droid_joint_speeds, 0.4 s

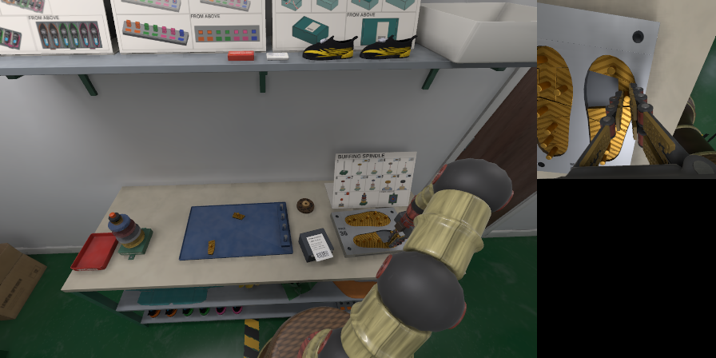R joints 59 31 32 83 0 35 -148, 340 -522 53, 0 0 -100, -100 2 0, 10. Torso joints 257. Base. Camera 53 160 951, 67 -21 -71, -30 -95 0

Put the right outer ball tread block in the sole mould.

[0.00, 0.03, -0.06, 0.04, 0.00, -0.01, 0.00, 0.84, 0.000, 0.000, 0.000, 0.000]
